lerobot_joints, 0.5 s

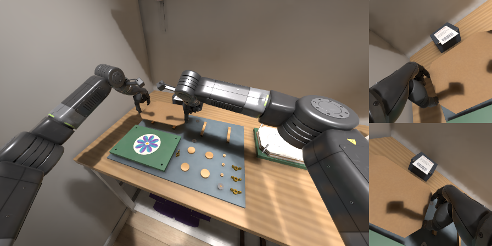R joints 109 13 -90 79 59 -86 85, 641 -17 84, 3 6 -100, 95 -31 1, 39, tips 12 9 124, 14 82 125, 6 44 73, -10 40 64, -21 39 58. L joints 92 31 -58 65 66 -73 11, 710 205 83, -1 -6 -100, -95 30 -1, 38, tips 12 -10 124, 14 -83 125, 6 -44 72, -9 -40 64, -21 -39 58. Torso joints 165. Base. Head 0 30. Camera 183 2 432, 76 0 -65, 0 -100 0
{"right_j1.pos": 108.5, "right_j2.pos": 13.3, "right_j3.pos": -89.6, "right_j4.pos": 78.8, "right_j5.pos": 59.4, "right_j6.pos": -85.9, "right_j7.pos": 85.5, "right_grip.pos": 40, "right_thumb_x.pos": 12.1, "right_thumb_y.pos": 9.2, "right_thumb_z.pos": 124.3, "right_index_x.pos": 13.8, "right_index_y.pos": 82.4, "right_index_z.pos": 125.0, "right_middle_x.pos": 6.2, "right_middle_y.pos": 43.8, "right_middle_z.pos": 72.6, "right_ring_x.pos": -9.9, "right_ring_y.pos": 40.2, "right_ring_z.pos": 64.4, "right_little_x.pos": -21.1, "right_little_y.pos": 39.0, "right_little_z.pos": 58.1, "left_j1.pos": 91.8, "left_j2.pos": 30.9, "left_j3.pos": -57.9, "left_j4.pos": 64.6, "left_j5.pos": 66.4, "left_j6.pos": -73.1, "left_j7.pos": 11.5, "left_grip.pos": 40, "left_thumb_x.pos": 12.0, "left_thumb_y.pos": -10.0, "left_thumb_z.pos": 124.2, "left_index_x.pos": 13.6, "left_index_y.pos": -83.1, "left_index_z.pos": 124.8, "left_middle_x.pos": 6.1, "left_middle_y.pos": -43.6, "left_middle_z.pos": 72.0, "left_ring_x.pos": -9.5, "left_ring_y.pos": -40.3, "left_ring_z.pos": 64.0, "left_little_x.pos": -21.5, "left_little_y.pos": -39.0, "left_little_z.pos": 57.9, "t1.pos": 165.2, "forward.pos": 0.0, "left.pos": 0.0, "turn_left.pos": 0.0, "pan.pos": 0.1, "tilt.pos": 29.6}

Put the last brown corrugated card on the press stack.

{"right_j1.pos": 109.3, "right_j2.pos": 31.3, "right_j3.pos": -87.7, "right_j4.pos": 90.7, "right_j5.pos": 61.9, "right_j6.pos": -82.4, "right_j7.pos": 76.1, "right_grip.pos": 38, "right_thumb_x.pos": 15.3, "right_thumb_y.pos": 11.5, "right_thumb_z.pos": 124.6, "right_index_x.pos": 15.6, "right_index_y.pos": 82.7, "right_index_z.pos": 124.9, "right_middle_x.pos": 6.2, "right_middle_y.pos": 43.8, "right_middle_z.pos": 71.0, "right_ring_x.pos": -9.8, "right_ring_y.pos": 41.1, "right_ring_z.pos": 62.7, "right_little_x.pos": -21.1, "right_little_y.pos": 40.0, "right_little_z.pos": 56.1, "left_j1.pos": 94.3, "left_j2.pos": 22.4, "left_j3.pos": -62.1, "left_j4.pos": 71.2, "left_j5.pos": 59.6, "left_j6.pos": -77.1, "left_j7.pos": 30.4, "left_grip.pos": 38, "left_thumb_x.pos": 14.9, "left_thumb_y.pos": -10.8, "left_thumb_z.pos": 124.2, "left_index_x.pos": 14.9, "left_index_y.pos": -81.4, "left_index_z.pos": 124.8, "left_middle_x.pos": 6.1, "left_middle_y.pos": -43.7, "left_middle_z.pos": 71.5, "left_ring_x.pos": -10.2, "left_ring_y.pos": -40.1, "left_ring_z.pos": 64.0, "left_little_x.pos": -20.6, "left_little_y.pos": -39.0, "left_little_z.pos": 57.9, "t1.pos": 165.9, "forward.pos": -0.2, "left.pos": -0.1, "turn_left.pos": 0.0, "pan.pos": 0.1, "tilt.pos": 29.6}
